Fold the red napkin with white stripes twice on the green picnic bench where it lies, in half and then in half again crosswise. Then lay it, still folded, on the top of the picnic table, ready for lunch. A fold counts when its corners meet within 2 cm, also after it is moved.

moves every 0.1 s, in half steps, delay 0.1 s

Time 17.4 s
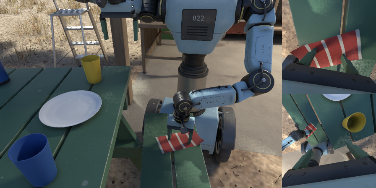C534 R481559431499600500404499527110e436518488 L540672407499600499407499536080e614604414

L513506505501534497500
L513506505501532497500
L511508504499524498500
L508508503499512498500
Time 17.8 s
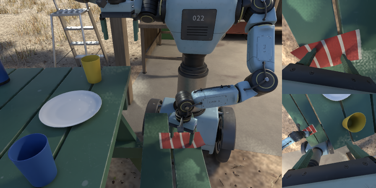C534 R481559431499600500404499527110e436518488 L542672408499600500417499555080e616603413

hold
hold
L521482498506490508497
L541462498512478519493
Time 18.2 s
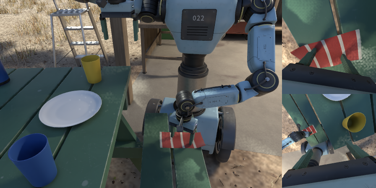C534 R481559431499600500404499527110e436518488 L544670408497600502416496554078e619603412

L553464494514470529500
R500500500 L561478497516466532497
L564488495514464538500
L564494493514464542497
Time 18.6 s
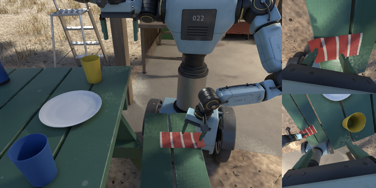C534 R481559431499600500404499527110e436518488 L556665407471595509409470530070e645604416

L555500495511466546500e622490553
L547502497508472547500
L530504498508480547500
L516504497504488545500
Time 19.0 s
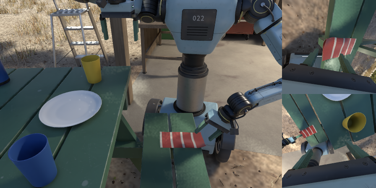C534 R481559431499600500404499527110e436518488 L566665406439579507422438508067e667601428

L507504496500494527500
L502502499500498509500
hold
hold
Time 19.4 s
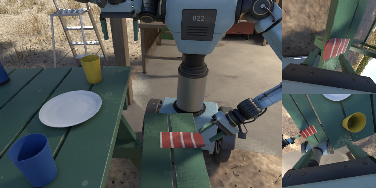C534 R481559431499600500404499527110e436518488 L567665406429571505430429505067e671601430

L498518501500500500505
L494536501500502500500
L486540503
L479532502
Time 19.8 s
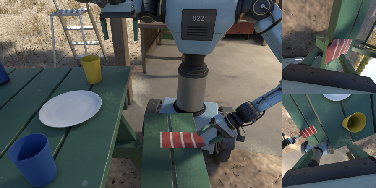C534 R481559431499600500404499527110e436518488 L565671406429571506430429506072e667603431

L474522502
L474510502500500500495
L485496501
L497488499499500498483
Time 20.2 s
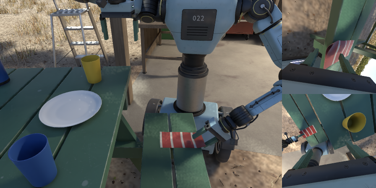C534 R481559431499600500404499527110e436518488 L561673407429570506430429506067e663606431

L504486498
L506488499500500500478
L506490499
L506494499500500500476
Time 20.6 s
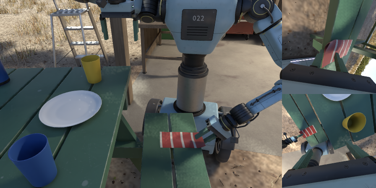C534 R481559431499600500404499527110e436518488 L562671406430571506429429506031e665605430

L504498500
hold
Le501490488
Le503482479
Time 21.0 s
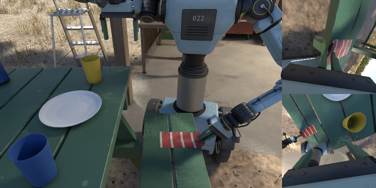C534 R481559431499600500404499527110e436518488 L562670407430571506429429506012e665604429

L499500498500500500488e502482477
L500498500e501486484
L503498501e503492492
L501492502501500493500
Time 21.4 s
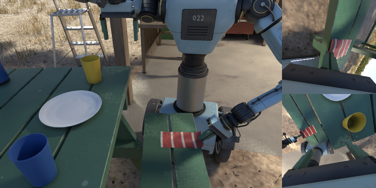C534 R481559431499600500404499527110e436518488 L562670406430571506430429506003e666601426

L496484502499500480500
L491478500498500470500
L488476499497500466500
L487472500497500466500
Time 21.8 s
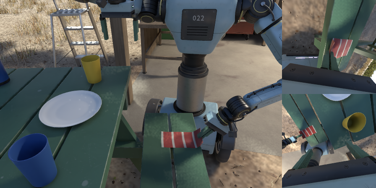C534 R481559431499600500404499527110e436518488 L561666407444583505417444507002e661601422

L485470501498500465500
L480470501498500463500
L477470503498500463500
L473470504498500463500
